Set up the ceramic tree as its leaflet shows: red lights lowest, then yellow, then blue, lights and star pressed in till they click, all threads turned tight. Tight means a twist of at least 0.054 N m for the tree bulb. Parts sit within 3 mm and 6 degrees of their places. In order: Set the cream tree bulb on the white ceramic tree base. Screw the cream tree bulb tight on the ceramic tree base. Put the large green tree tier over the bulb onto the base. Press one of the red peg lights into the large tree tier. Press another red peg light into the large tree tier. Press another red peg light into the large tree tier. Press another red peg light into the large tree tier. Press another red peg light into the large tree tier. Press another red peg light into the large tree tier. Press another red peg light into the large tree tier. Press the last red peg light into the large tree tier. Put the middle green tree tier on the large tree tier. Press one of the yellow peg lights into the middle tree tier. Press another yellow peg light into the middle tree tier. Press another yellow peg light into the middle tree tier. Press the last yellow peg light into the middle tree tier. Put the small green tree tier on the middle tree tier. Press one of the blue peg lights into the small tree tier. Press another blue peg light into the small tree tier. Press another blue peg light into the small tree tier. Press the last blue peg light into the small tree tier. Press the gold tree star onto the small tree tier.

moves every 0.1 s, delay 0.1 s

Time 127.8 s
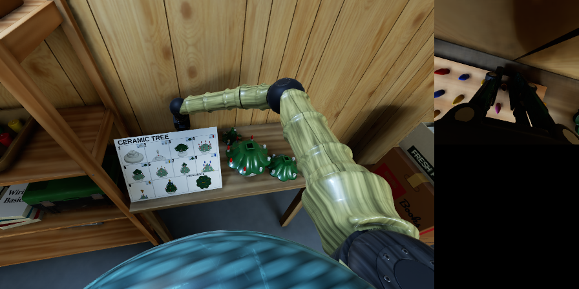C549 R454703445496597524599500515024e554598383 E481549

hold
hold
hold
hold
R500488500
R501475499
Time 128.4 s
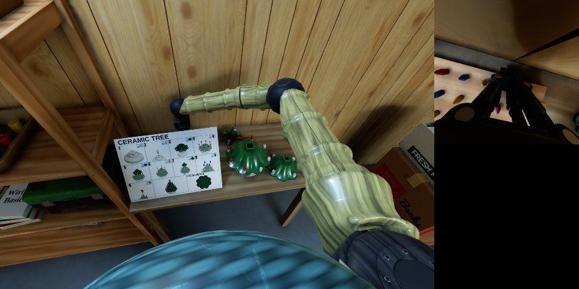C550 R454703445496597524599500515011e554598382 E481549

R507464496498503500500
R516460492496506499500
R527461489494508499500e530479499
R536465485493510499500e537482497
R542470482493511500500e544483494
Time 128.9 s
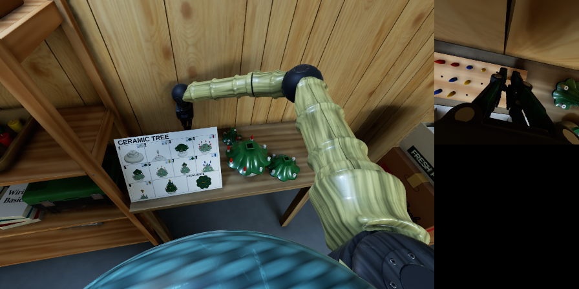C550 R463683441499598519600501505011e564588383 E481549

R543472481494511500500e545485492
R544474480494511499500
R544474479494511499500
R544477477495512500500
R545481474496512500500
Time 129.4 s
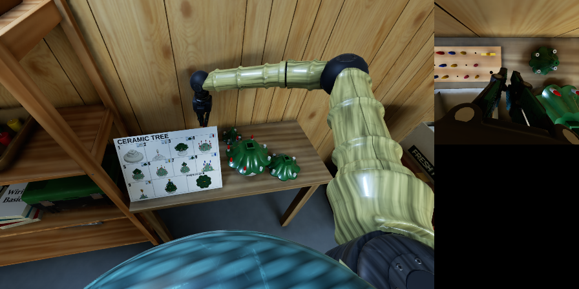C550 R486667430501599510599501484011e589578378 E481549

R545487471498512500500
R544493469499512499500e546498479
R543500466500512499500
R543504465501512499500
R543508465502512498500
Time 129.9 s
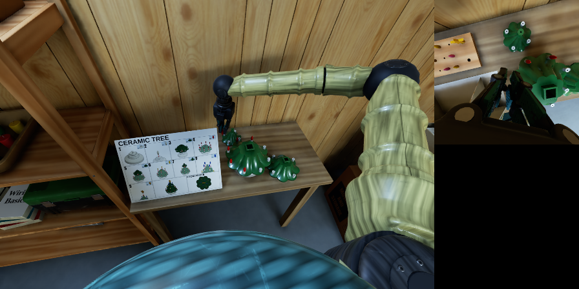C549 R510665414503600509592501462011e614576367 E481549

R542508466503512498500
R541510465503512497500e537505473
R541511466503512497500e535507472
R542512467503512497500e535508470
R542511467503512497500
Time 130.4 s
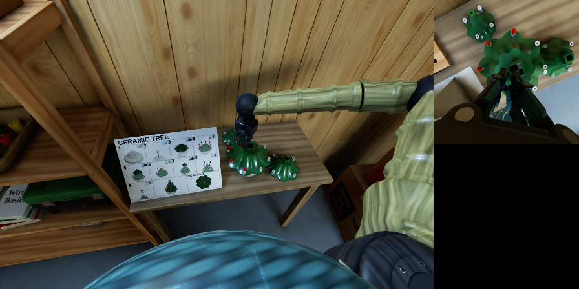C550 R533669395509599514582501442011e635577352 E481549

R539512469503511496500
R535511474503510497500
R526509480502508497500
R517506487501505498500
R508503493
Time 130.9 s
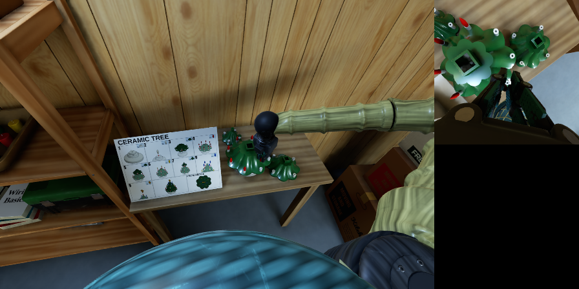C549 R551675381516597517570501429011e649580337 E481549

hold
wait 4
R499499500
hold
hold
hold
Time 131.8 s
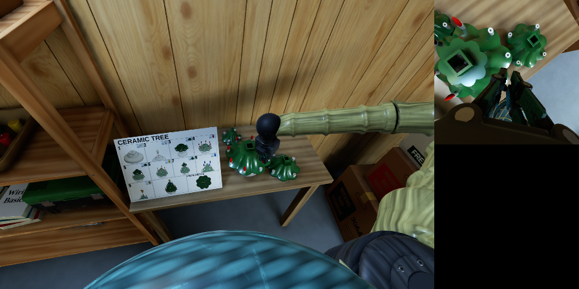C550 R553675380517597517569501428011e651580335 E481549

R499504499
R499509498500501499500
R499512499
R499513499500500500500
R499513499
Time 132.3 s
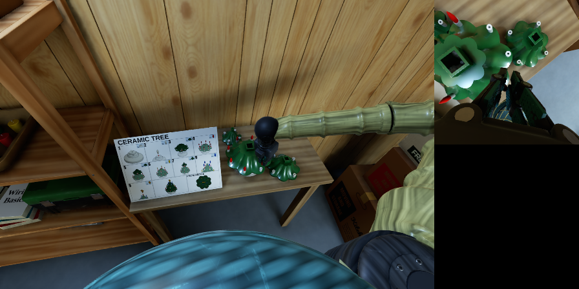C550 R552679380518597517569500427011e650581336 E481549

R500512499
R500510500
R499507499e500505500
R500505498502500501500
R501505497504500502500
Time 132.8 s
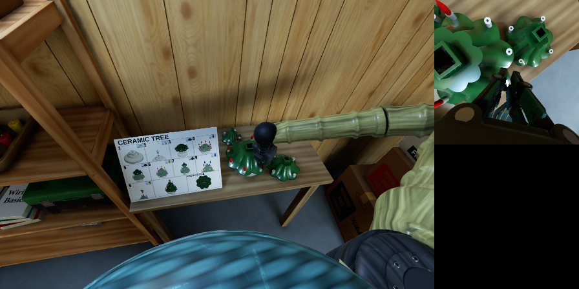C550 R552685379518597517569500427011e648583338 E481549

R501504497505500503500
R501505497504500503500
R501506497503500502500
R501506497503500502500
R501506498
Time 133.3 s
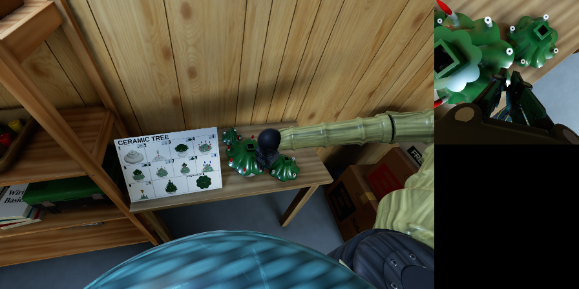C549 R553687379513596525568510428011e651584334 E481549

R500508499501500500500
R500509499
R499508499
hold
hold
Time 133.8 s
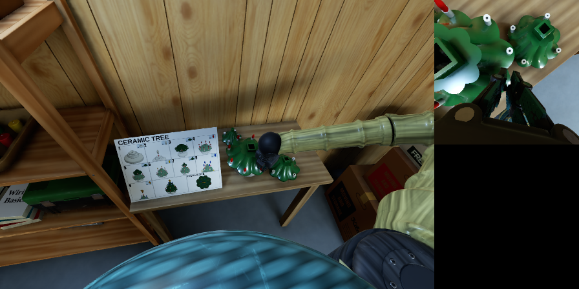C549 R553689379513595528568512428011e652585334 E481549

hold
R499501500497499499500
R499498501495499498500
R499496501494500497500
R499496502495500497500
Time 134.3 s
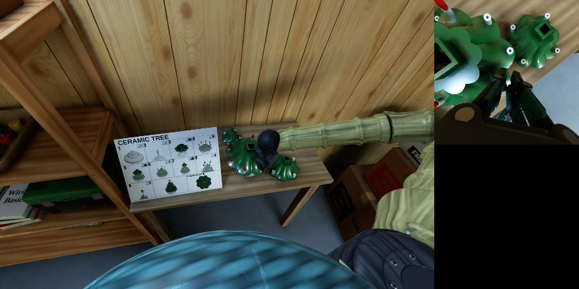C550 R553688379514596523569507428011e651585335 E481549

R499497502495500497500
R499499501496500498510
R499500500498500499507
hold
hold
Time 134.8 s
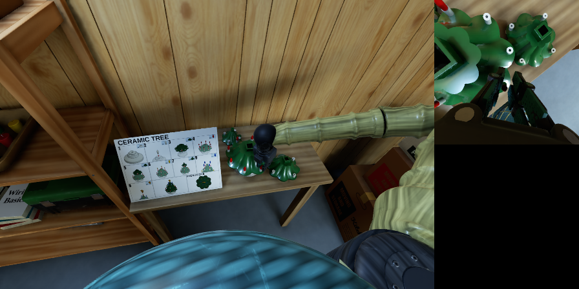C550 R552687379517597516569500428018e648584338 E481549

hold
hold
R500488500
R498476501500500500506
R489468507499497501500
R477468515498494502500e493493509
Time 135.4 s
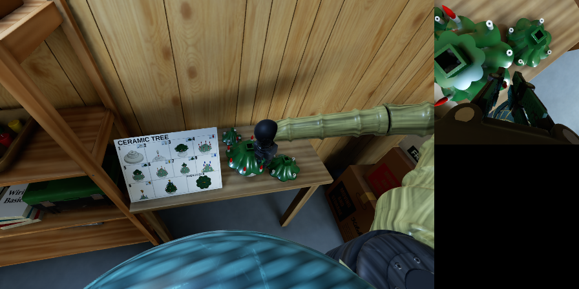C549 R552680380517597516569500428022e649582337 E481549

R466474523496492503500
R460481527495491503500
R456485530496491503500
R455488530497491503500
R456490529496491503500e466496529
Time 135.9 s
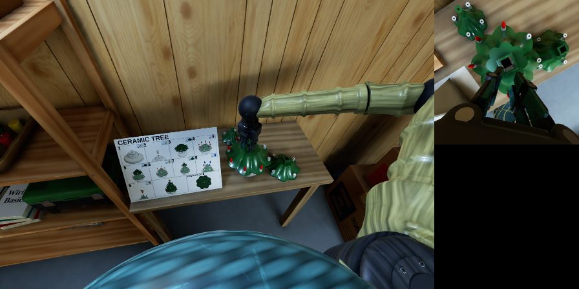C550 R532668394509599512580500440024e637577349 E481549

R456490529496491503500e463500528
R455492529497491503500
R454493528497491502500
R452494526498491502500
R452497525498490502500
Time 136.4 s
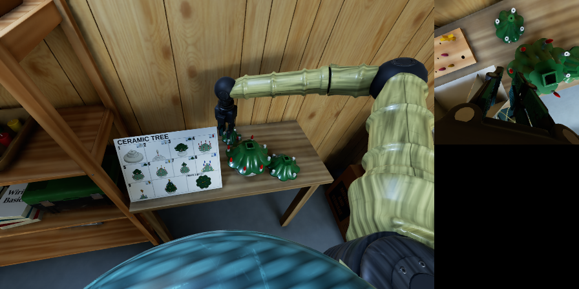C550 R507663410504600505589499455024e616575365 E481549

R453500524499490501500e457505521
R452503524499490501500
R452508522500489501500
R451512520502489500500
R452517517504490500500
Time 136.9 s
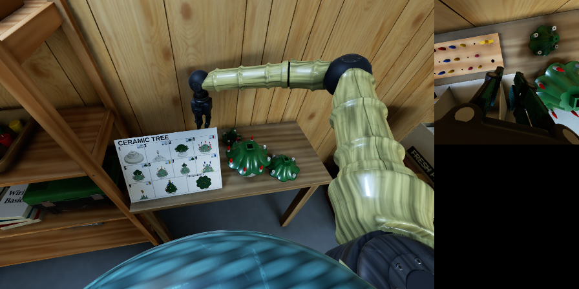C550 R481666423501600502596499473024e590578377 E481549

R453521515505490500500
R454523514505490500500
R454524513506490500500e455517506
R454525512506491500500
R454525512507491500500
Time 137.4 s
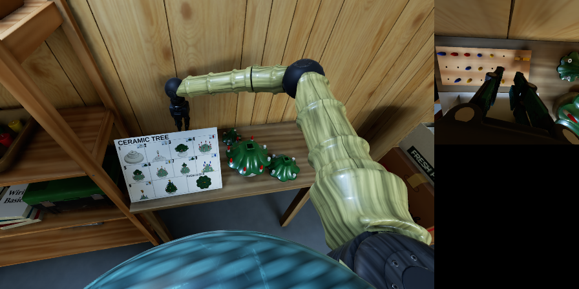C550 R455677432501599510600500492024e564584383 E481549

R454526512507490500500
R455526512507490500500
R458524511507491501500
R463521510506492501500
R473516508505494501500
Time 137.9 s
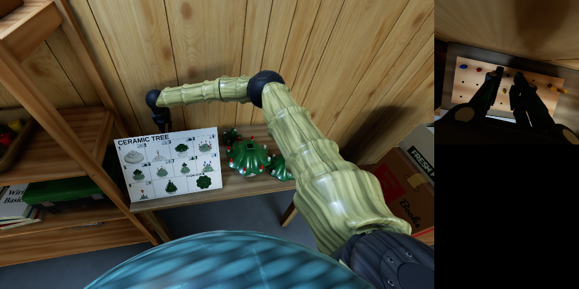C550 R431691439498598520600500509024e537592383 E481549

R482511505504496501500
R492505503
R498502501
hold
hold
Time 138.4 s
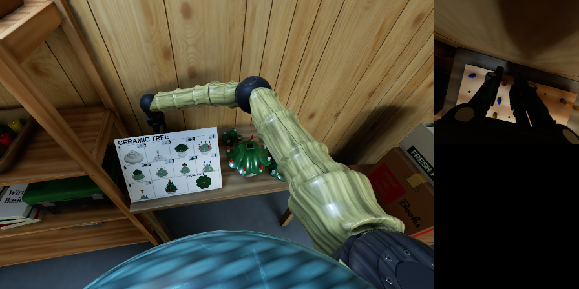C550 R423695441497597524599500514024e528596381 E481549

hold
hold
R501500500
hold
R501500499
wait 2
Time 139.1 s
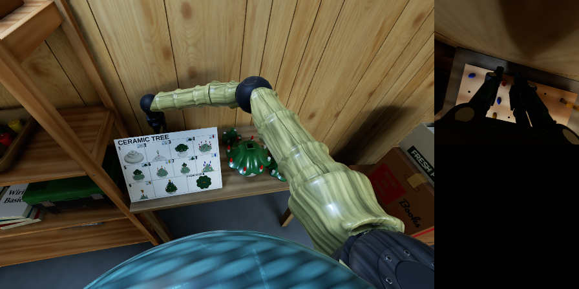C550 R424695441496597524599500514024e529596381 E481549

R500509501500499500500
R499518501
R499521500e496516497
R499516500
R500508500
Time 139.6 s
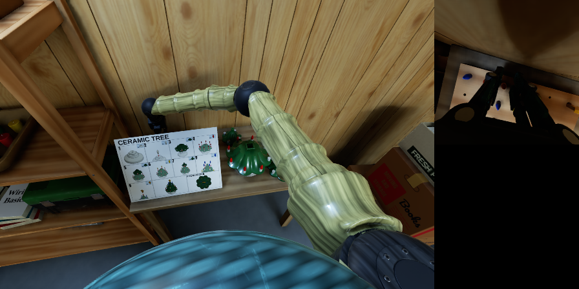C550 R424701441496597524599500515024e527600380 E481549

hold
R500500499
R500501499500500500476
hold
hold
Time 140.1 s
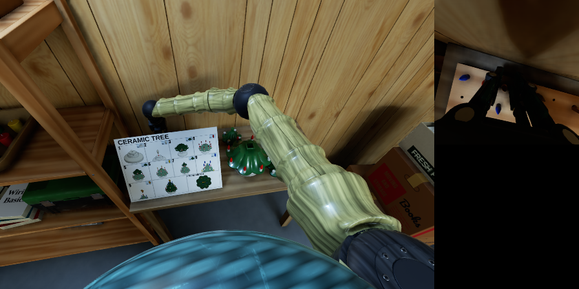C550 R424703441496597524599500515019e527602380 E481549

R500499500
hold
hold
hold
R500488500
R502476500
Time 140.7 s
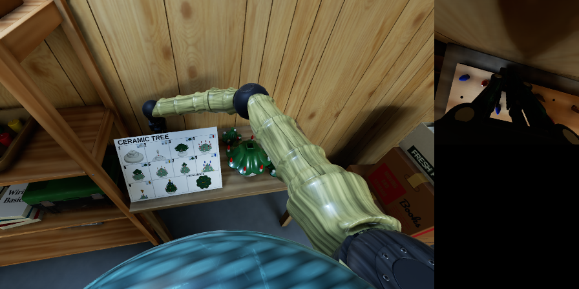C550 R424703441496597524599500515011e527602380 E481549

R511467498499501500500
R522465497498502500500
R537471496497503499500
R548480494496504499500
R553487493496504499500e553489502
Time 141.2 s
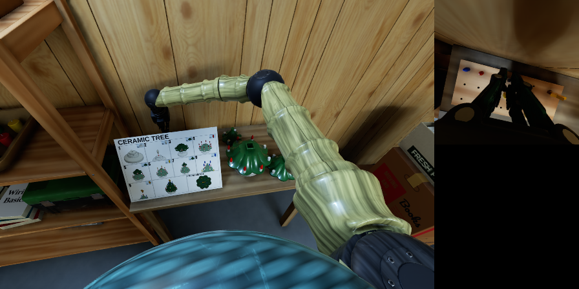C549 R433687440497597523599500513011e539591383 E481549

R554490493496504499500e551492500
R554491493496504499500e552492497
R553491493496504500500
R553491492496504500500
R555491492497504499500
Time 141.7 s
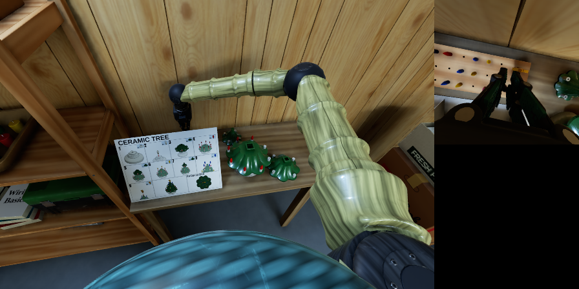C550 R462682436499599517600501505011e568586383 E481549

R555491492497504499500
R553491491497504499500e548494487
R553491491498505500500e550494484
R554491490499505500500e548493483
R554490488500504499500e548492480
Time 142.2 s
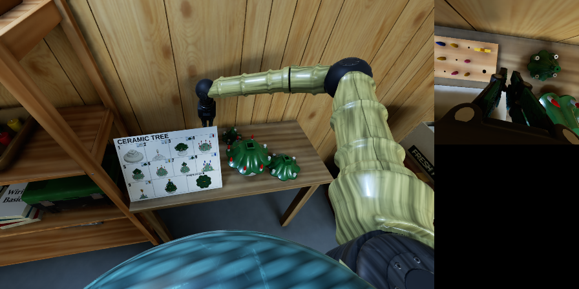C550 R491675431500599513600501497011e595579376 E481549

R552493485501504499500e548496477
R551494484502505499500
R552494483502505499500
R551494482503505499500
R550495481503505499500
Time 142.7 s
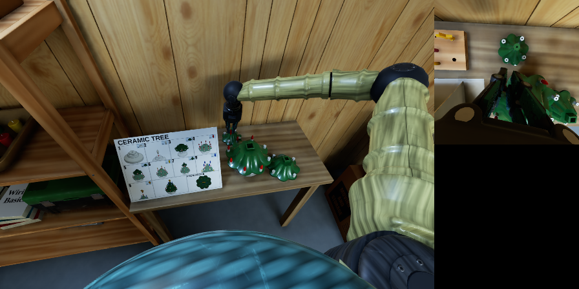C550 R520672423502599516599500489011e621577362 E481549

R549497478503505499500e542502466
R548498476503505499500e542505463
R546501473502505499500
R544504470501505499500
R538507469501505499500
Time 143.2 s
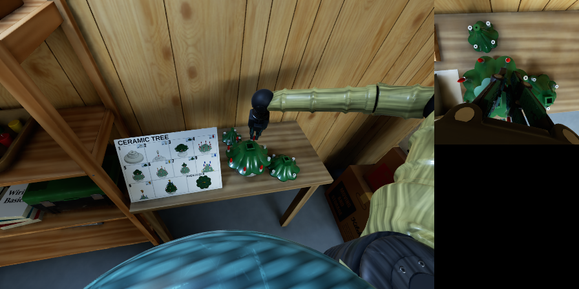C550 R547671410504597522598500479011e644578342 E481549

R532508471501504500500
R524507478501503500500
R516505485500502499500
R507503492
hold
